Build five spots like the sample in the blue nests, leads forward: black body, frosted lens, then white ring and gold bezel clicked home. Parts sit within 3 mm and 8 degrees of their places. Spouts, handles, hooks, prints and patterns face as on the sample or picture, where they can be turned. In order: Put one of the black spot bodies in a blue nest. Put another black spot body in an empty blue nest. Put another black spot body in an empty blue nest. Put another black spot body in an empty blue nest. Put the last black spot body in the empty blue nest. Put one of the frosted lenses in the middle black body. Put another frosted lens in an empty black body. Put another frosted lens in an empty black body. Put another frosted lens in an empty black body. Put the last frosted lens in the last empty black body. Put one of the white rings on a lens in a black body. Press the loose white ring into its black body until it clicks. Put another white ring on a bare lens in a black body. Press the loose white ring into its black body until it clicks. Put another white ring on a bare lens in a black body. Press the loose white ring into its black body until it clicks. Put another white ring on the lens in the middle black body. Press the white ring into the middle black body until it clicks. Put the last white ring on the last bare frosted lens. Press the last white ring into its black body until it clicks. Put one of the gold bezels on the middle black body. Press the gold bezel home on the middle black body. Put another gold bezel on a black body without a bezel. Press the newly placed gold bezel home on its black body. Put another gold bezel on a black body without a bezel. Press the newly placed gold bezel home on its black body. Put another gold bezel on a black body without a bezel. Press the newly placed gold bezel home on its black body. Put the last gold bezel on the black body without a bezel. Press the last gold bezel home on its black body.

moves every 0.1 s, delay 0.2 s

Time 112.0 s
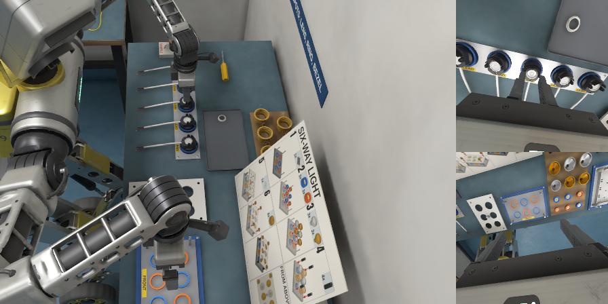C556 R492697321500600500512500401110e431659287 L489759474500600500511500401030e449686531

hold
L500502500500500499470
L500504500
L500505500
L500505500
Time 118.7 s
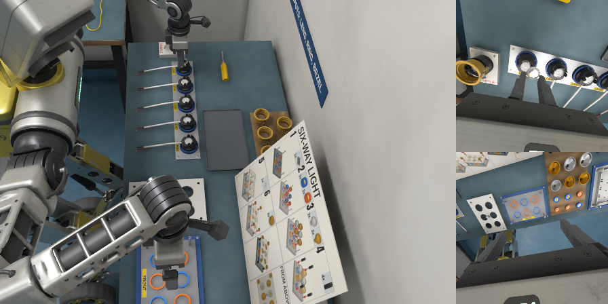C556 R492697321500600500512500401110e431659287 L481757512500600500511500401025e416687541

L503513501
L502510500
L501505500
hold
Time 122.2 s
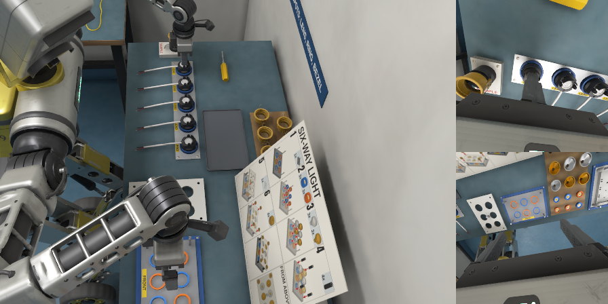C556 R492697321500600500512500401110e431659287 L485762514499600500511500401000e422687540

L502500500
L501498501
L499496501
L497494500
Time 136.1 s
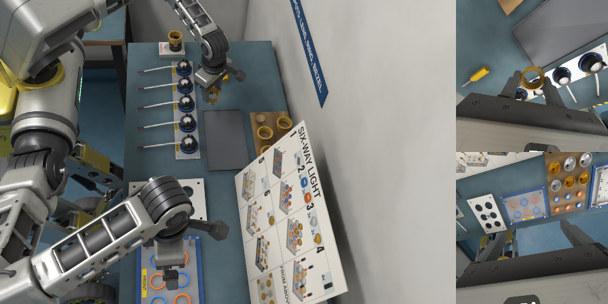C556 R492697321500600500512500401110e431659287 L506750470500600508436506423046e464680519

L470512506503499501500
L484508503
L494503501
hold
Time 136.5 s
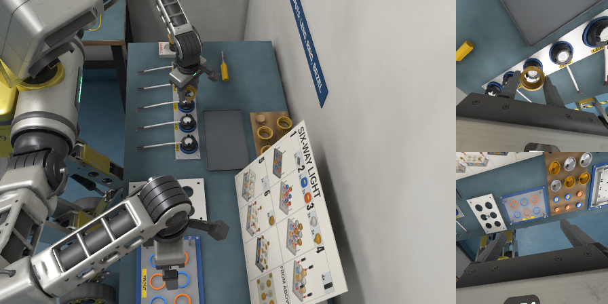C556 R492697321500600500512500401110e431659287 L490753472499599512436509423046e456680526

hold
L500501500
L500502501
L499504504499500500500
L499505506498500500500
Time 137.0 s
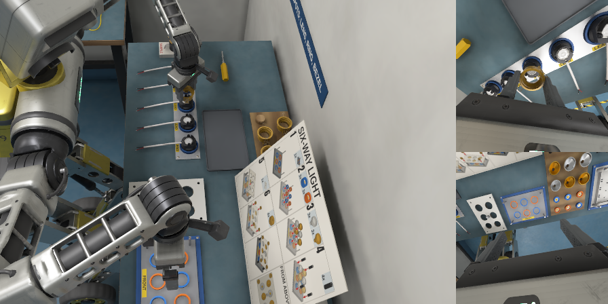C556 R492697321500600500512500401110e431659287 L489754473499599512436509423046e455681526

L500505504496500500500
L500505502494500499500
L500505501493500499500
L500506500494501500500
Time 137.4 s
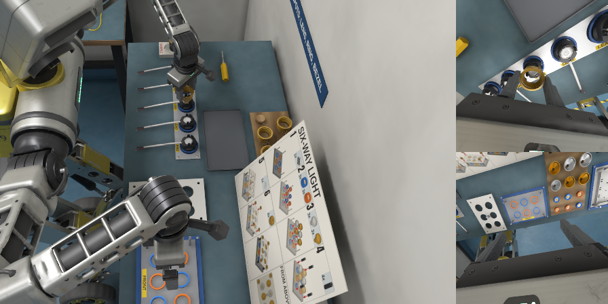C556 R492697321500600500512500401110e431659287 L489755474499600509436506423046e453682528

L501505500496500500500
L500505500
L500503499500500500500
hold
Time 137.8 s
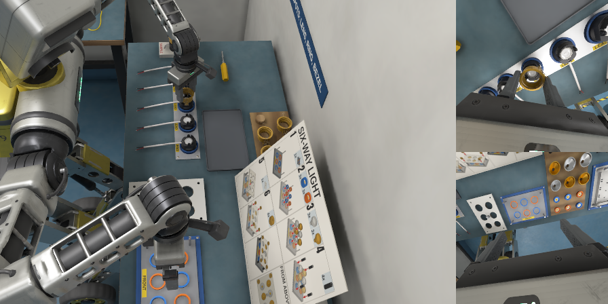C556 R492697321500600500512500401110e431659287 L489758474500600500436500423046e449684531

hold
hold
L500500500500500500508
hold
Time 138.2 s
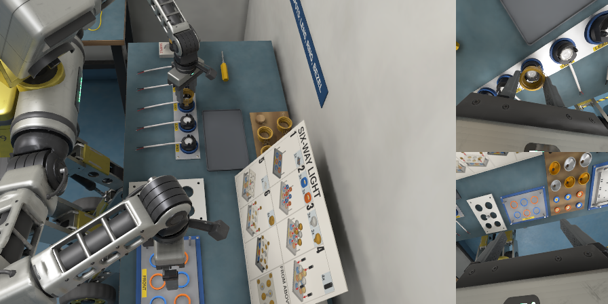C556 R492697321500600500512500401110e431659287 L489759474500600500436500423046e449684531

hold
hold
L500495500
L500487500
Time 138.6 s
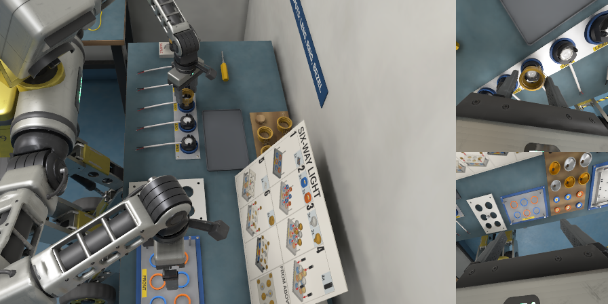C556 R492697321500600500512500401110e431659287 L489759474500600500436500423054e449684531

L499486500
L499494500
L500500500
L500502500500500500482
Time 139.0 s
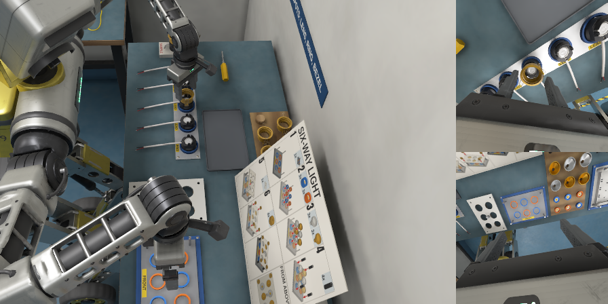C556 R492697321500600500512500401110e431659287 L489754474500600500436500423054e448683531

hold
hold
hold
hold
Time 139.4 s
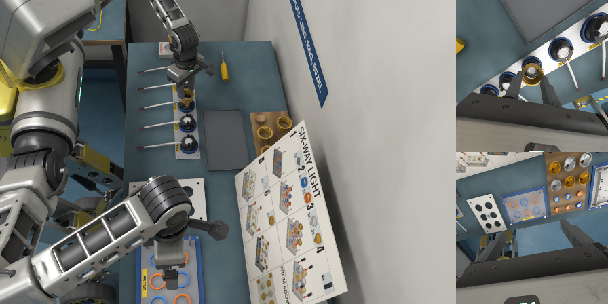C556 R492697321500600500512500401110e431659287 L489755474500600500436500423036e448683531

L500503500
L500505500
L500506500
L500507500
L499510500
L499512501
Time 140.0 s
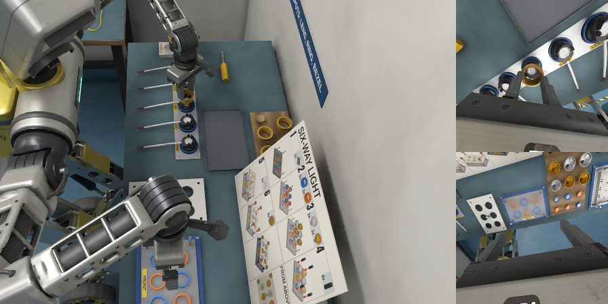C556 R492697321500600500512500401110e431659287 L489756474500600500436500423036e448683531

L499513501
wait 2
L498515501
L498517501
L498517501
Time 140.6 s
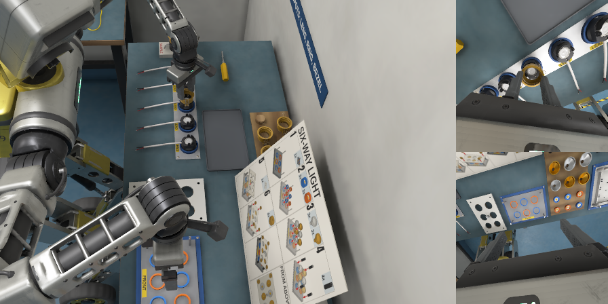C556 R491697321500600500512500401110e431659287 L489756474501600500436501423036e448684531

hold
hold
L499499500
L503484499e500490500
L517476492499501499500
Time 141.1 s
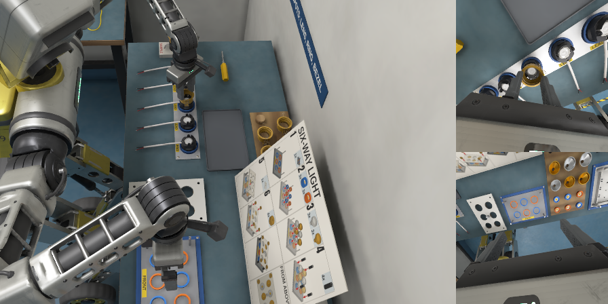C556 R491697321500600500512500401110e431659287 L489756474501600500436501423036e448684531

L529481485498501498524
L538491481498500498500
L542497478498501498500
L544500477498501497500
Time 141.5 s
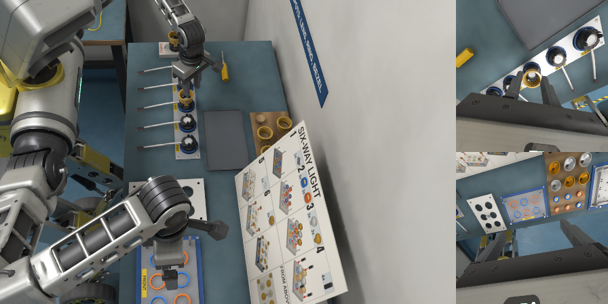C556 R492697321500600500512500401110e431659287 L498748470501600498436500423054e456680526

L545501477498501497500e529500471
L544504477498501497500
L544505478
L544506478498500498500
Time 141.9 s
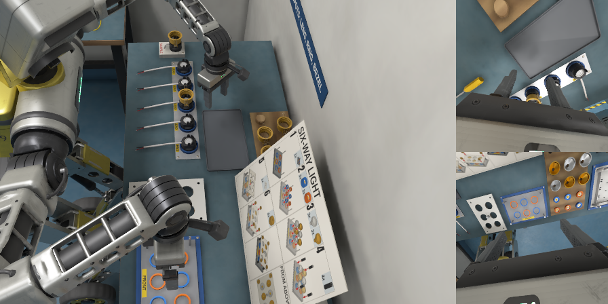C556 R492697321500600500512500401110e431659287 L518748460505600496435500424060e469681514

L544507477498500497500
L544510478498501497500
L542511479498501497500
L534514483498501497500e513512465
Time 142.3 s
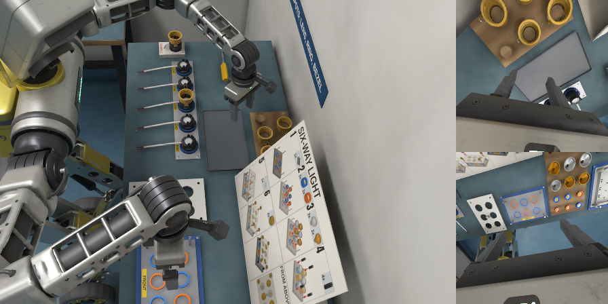C556 R492697321500600500512500401110e431659287 L537751451507599493434499425060e479686498

L524515488498501497500e508509474
L513510495
hold
hold
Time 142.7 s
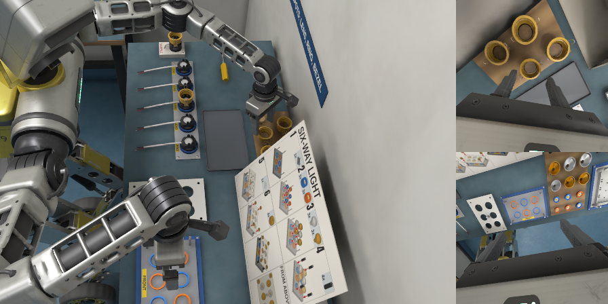C556 R492697321500600500512500401110e431659287 L550757444510599490433499426060e484690486

hold
L501510500
L502520500
L501518500
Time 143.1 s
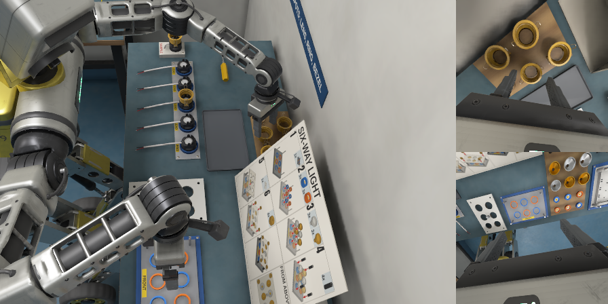C556 R492697321500600500512500401110e431659287 L551758444511599490433500426060e484691486

L500510501
L500504500500499499500
L500502500
hold
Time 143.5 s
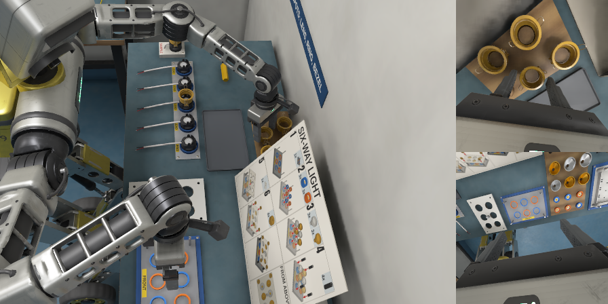C556 R492697321500600500512500401110e431659287 L551764444511599490433500426060e484694485

L500500500500500500483
hold
hold
hold
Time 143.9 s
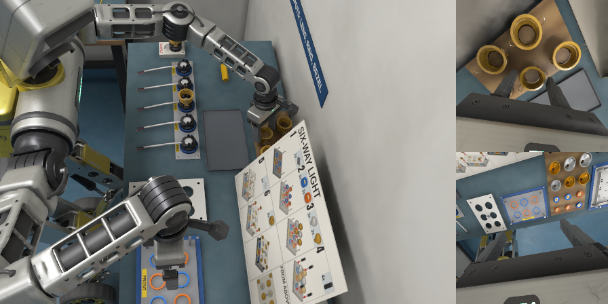C556 R492697321500600500512500401110e431659287 L551764444512599490434500425046e484694485

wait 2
L500497500
L500493500
L500487501
L497482501
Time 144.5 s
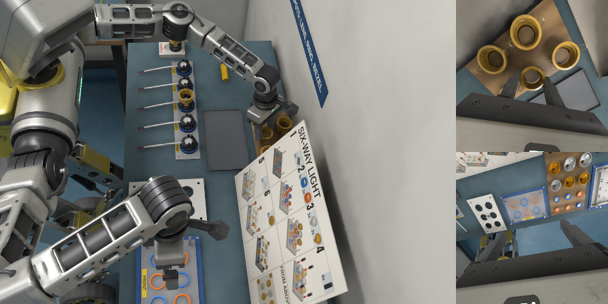C556 R492697321500600500512500401110e431659287 L551763444512599490434500425046e484693485

L484479502501500501500
L469480504502500501500
L458484507503500500500e487480535
L452488509503500501500e485480534
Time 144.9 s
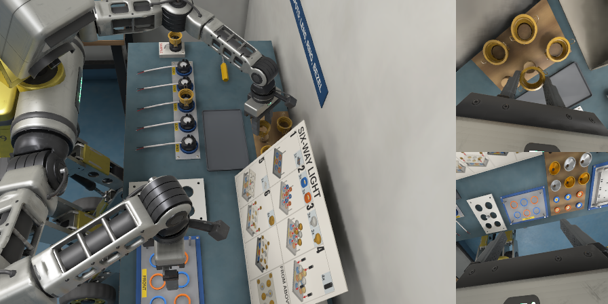C556 R492697321500600500512500401110e431659287 L544754445511599491434501425046e481688493

L449492509503500501500
L448495509503500501500
L448497509503500501500
L448498508
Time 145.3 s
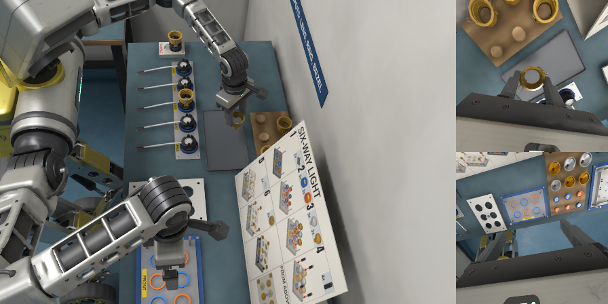C556 R492697321500600500512500401110e431659287 L522750448512599496434505425046e474681507

L448500508502500502500e484494520
L450503508503500502500e486493516
L459508507503500501500
L470511505503500501500
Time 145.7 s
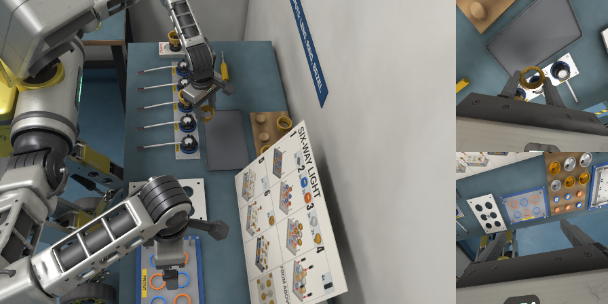C556 R492697321500600500512500401110e431659287 L500750452510599499434506426046e466678516

L484508502
L495503500
L499501500
hold
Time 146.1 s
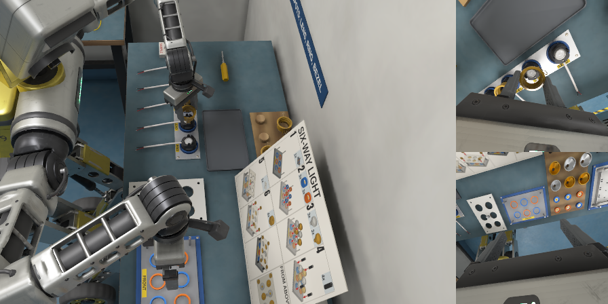C556 R492697321500600500512500401110e431659287 L492753453510600502433508426046e465679518

L500501501
L500503503499500499500
L499506506498500499500
L499506505496500500500
L500505503494500500500
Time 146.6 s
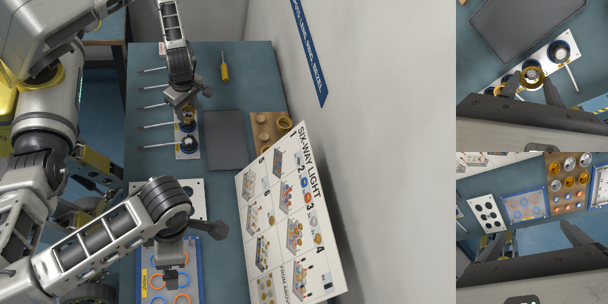C556 R492697321500600500512500401110e431659287 L491754454510599501434508426046e463681520

L501505501493500499500
L500506500494500499500
L500505499496500500500
L500505499
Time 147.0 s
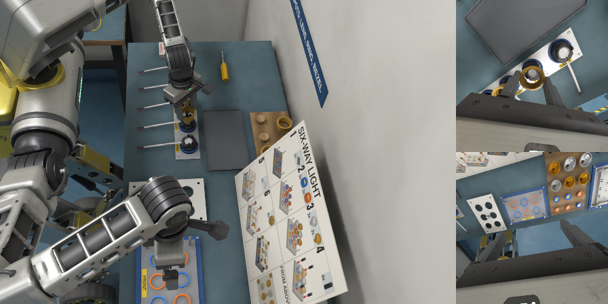C556 R492697321500600500512500401110e431659287 L491757455511599492434502425046e459683524

hold
hold
hold
L500500500500500500510
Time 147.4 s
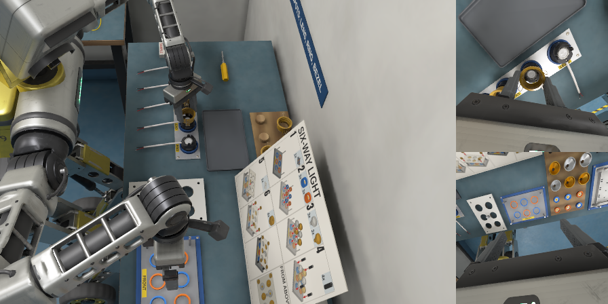C556 R492697321500600500512500401110e431659287 L491758454511599490434500425046e458684524

L500500500500500500508
hold
hold
L500499500501500500500
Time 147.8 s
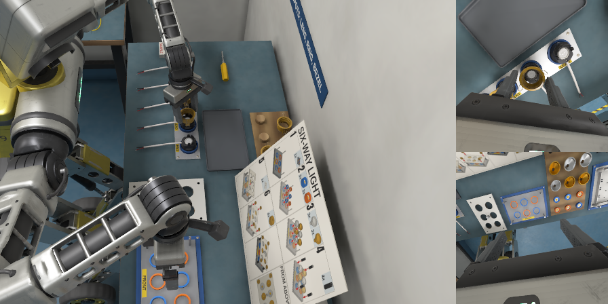C556 R492697321500600500512500401110e431659287 L491758454511599490434500425054e458684524

L500496500503500503500
L500492500505500506500
L500489499507500507500
L500490499507500506500
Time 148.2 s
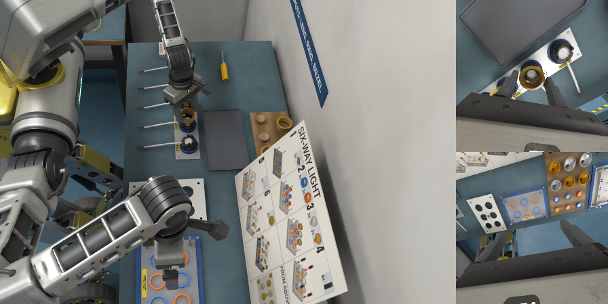C556 R492697321500600500512500401110e431659287 L491758455509599492434500425054e459684523

L500495500504500504500
L500501500
hold
hold
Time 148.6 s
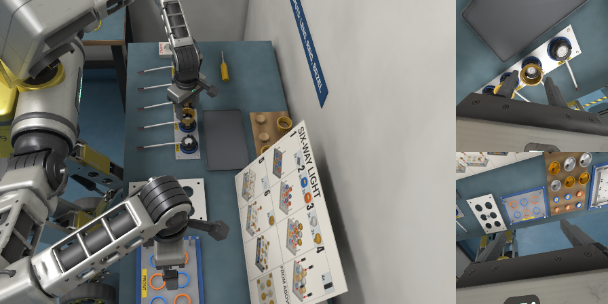C556 R492697321500600500512500401110e431659287 L491754454500600500434500425054e464681519

L500500500500500500482
hold
hold
hold
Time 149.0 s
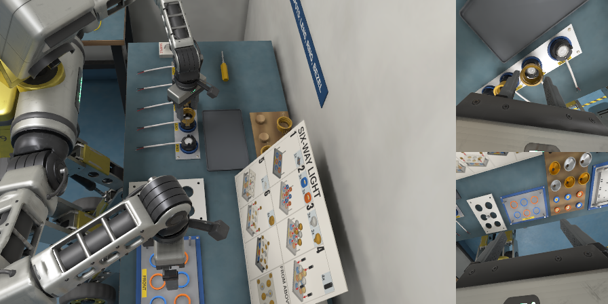C556 R492697321500600500512500401110e431659287 L491754454500600500434500425036e464681519

L500501500
L500503500
L500506500
L500506500
L499507501
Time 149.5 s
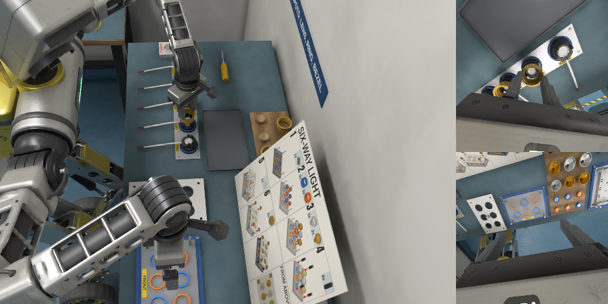C556 R492697321500600500512500401110e431659287 L491756454500600500434500425036e465682518

L499510501
L498512501
L498514501
L498516502
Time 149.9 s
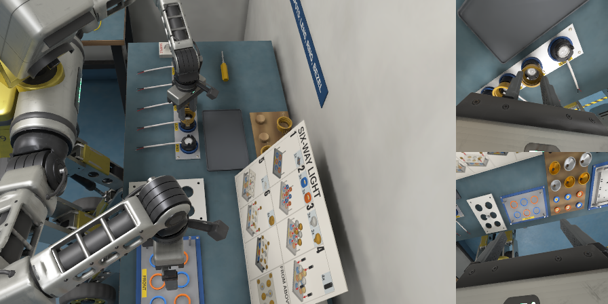C556 R491697321500600500512500401110e431659287 L491756454501600500434501425036e464682519

hold
hold
L499499501e500495500
L502484499500500501500e499487500
L516477492498501498500
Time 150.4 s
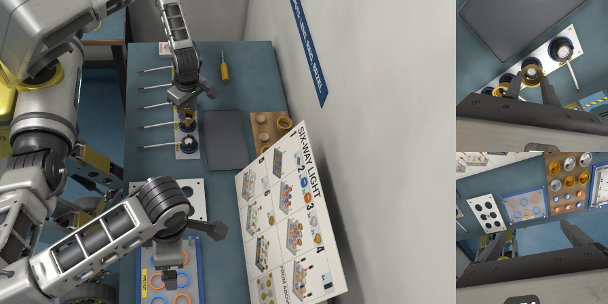C556 R491697321500600500512500401110e431659287 L491756454501600500433501425036e464682519

L529480486497501496524
L538490482496500496500
L543496479496500496500
L544500479496501496500
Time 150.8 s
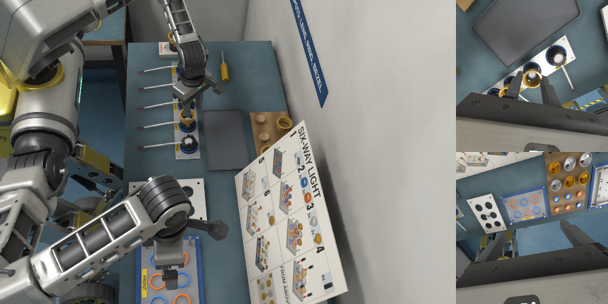C556 R492697321500600500512500401110e431659287 L500748450504600497433500426060e468678514

L544502479496501496500
L544504479496500495500e516504475
L544505478496500495500
L544506479496501495500
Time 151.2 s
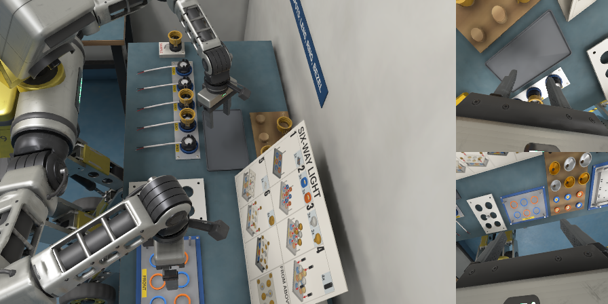C556 R492697321500600500512500401110e431659287 L519748442509599491432499426060e476681504

L544508479496501495500
L544510479496500495500
L542511480496500495500
L534514484496501495500
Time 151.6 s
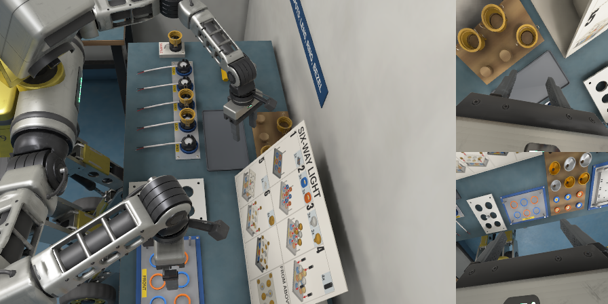C556 R492697321500600500512500401110e431659287 L539751433515598485432500427060e482687490

L525515489496501496500
L513510495498500497500
hold
hold
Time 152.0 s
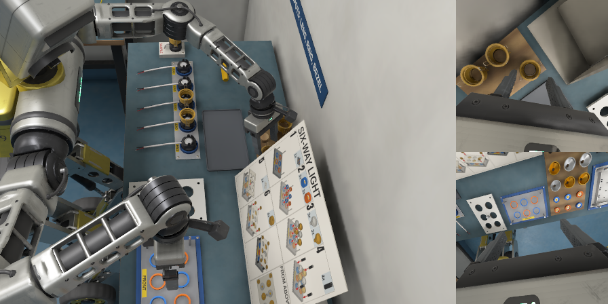C556 R492697321500600500512500401110e431659287 L552756427520596480431499428060e484692482

L501500500
hold
hold
L500510500500501500500
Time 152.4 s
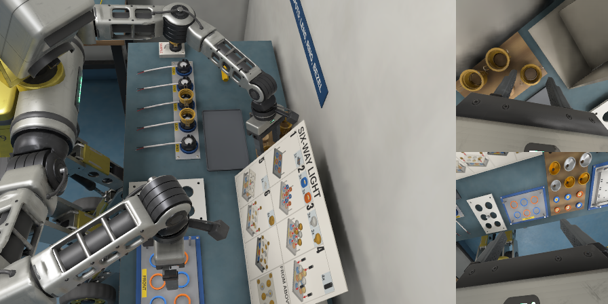C556 R492697321500600500512500401110e431659287 L553757427522596480431500427060e485693481

L501520500e500507495
L500519500
L500510500
L500504500
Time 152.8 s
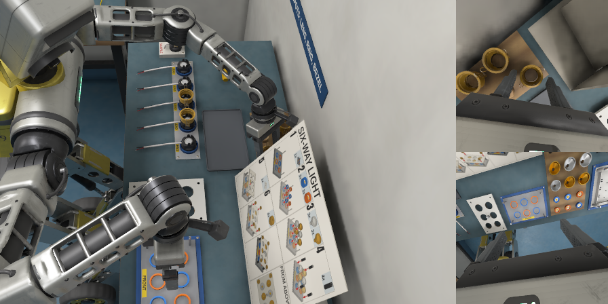C556 R492697321500600500512500401110e431659287 L553763426521596479431500428060e485695480

hold
L500501500
L500500500500500500483
L500500500
hold
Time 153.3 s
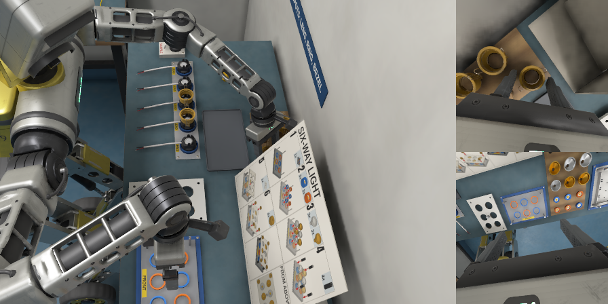C556 R492697321500600500512500401110e431659287 L553764426521596479431500428060e485696479

hold
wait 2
L500497500
L500492500
L500486500
